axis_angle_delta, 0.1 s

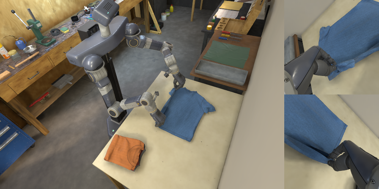R 487 -175 839, -22 0 -98, 98 0 -22, 0, tips 14 39 124, 22 51 126, 5 52 126, -12 47 122, -28 49 109. L 489 126 893, -22 0 -97, -97 0 22, 0, tips 15 -39 125, 22 -52 126, 3 -48 125, -13 -47 122, -27 -49 109. Base. Camera 811 -729 1859, -41 53 -75, 85 51 -10

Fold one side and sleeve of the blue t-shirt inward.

right position: 0.5 0.1 0.1; rotation: -0.09 1.00 0.00 2.1; thumb: 0.7 3.9 -2.3; index: -0.4 -2.4 -1.2; middle: 0.0 -1.3 -0.7; ring: 0.0 0.1 0.0; little: 0.0 0.1 0.0
left position: 2.3 0.0 -0.3; rotation: -0.02 1.00 0.00 1.6; thumb: 0.6 -4.0 -2.4; index: -0.4 2.5 -1.3; middle: 0.3 1.2 -0.7; ring: 0.0 -0.1 0.0; little: 0.0 -0.1 0.0
base: 0.0 0.0 0.0
